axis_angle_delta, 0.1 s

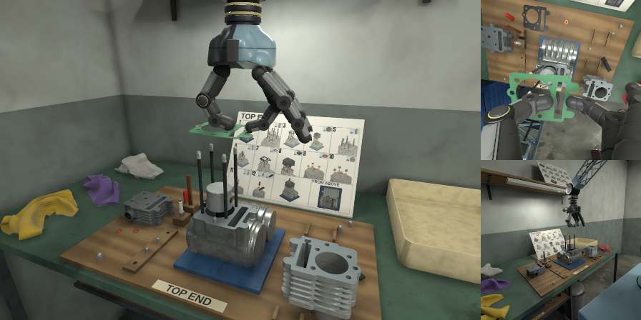R 637 -171 320, 1 3 -100, 23 -97 -3, 20, tips 0 -25 158, 30 117 163, 0 18 160, -30 117 163. Base. Camera 204 -407 442, 82 45 -35, 48 -88 -1

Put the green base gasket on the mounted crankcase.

position: -1.0 0.3 -2.5; rotation: 0.79 0.61 0.05 0.9; gripper: 0.5; thumb: 0.0 0.3 -0.1; index: 0.0 0.0 0.0; middle: 0.0 -0.5 -0.2; ring: 0.0 0.0 0.0
base: 0.0 0.0 0.0
